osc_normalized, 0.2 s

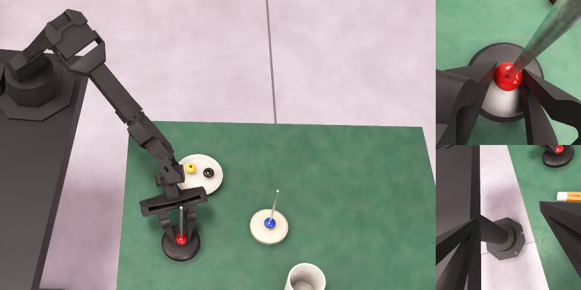R 358 -182 185, -12 76 -63, 99 5 -13, 66. L 491 69 29, 25 -61 -75, -94 -35 -2, 27. Camera 555 -598 1395, 0 56 -83, 100 7 5

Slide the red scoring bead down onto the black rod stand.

[0.000, 0.000, 0.000, 0.000, 0.000, 0.000, -1.00, 0.012, 0.007, -0.008, -0.004, -0.002, 0.012, -0.21]
